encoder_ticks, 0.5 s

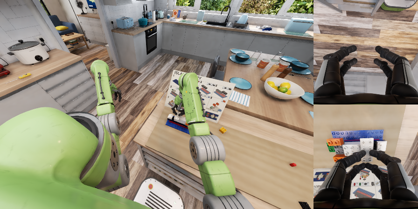R joints -32 31 50 32 120 148 60, 550 101 121, 0 1 -100, -4 100 1, 6, tips 18 -6 147, 18 16 147, -18 4 146, -18 -7 146. L joints 46 2 92 22 66 -155 23, 405 529 146, 0 0 -100, -100 -4 0, 43, tips 18 30 146, 18 -29 146, -18 -30 146, -18 30 147. Torso joints 716. Base. Camera 103 39 680, 59 31 -75, 46 -89 0
1682,2401,2621,2407,3417,3731,2730,6,18,-6,147,18,16,147,-18,4,146,-18,-7,146,2568,2068,3092,2297,2802,284,2310,43,18,30,146,18,-29,146,-18,-30,146,-18,30,147,716,0,0,2048

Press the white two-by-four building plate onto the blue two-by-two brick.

1682,2397,2592,2429,3435,3707,2748,0,18,8,140,18,-4,138,-18,-14,136,-18,12,137,2566,2073,3088,2296,2800,285,2310,44,18,30,146,18,-30,146,-18,-29,146,-18,30,146,716,0,0,2048
